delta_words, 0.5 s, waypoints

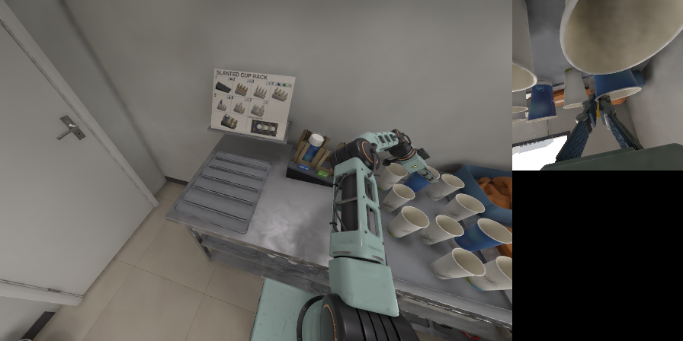R 752 557 478, 81 54 -22, 26 0 96, 6. Base. Head 17 47. Camera 1571, 0 73 68, 100 0 0

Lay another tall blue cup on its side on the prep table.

R left 1 up 14 tipaway 0 close 6 B500500500
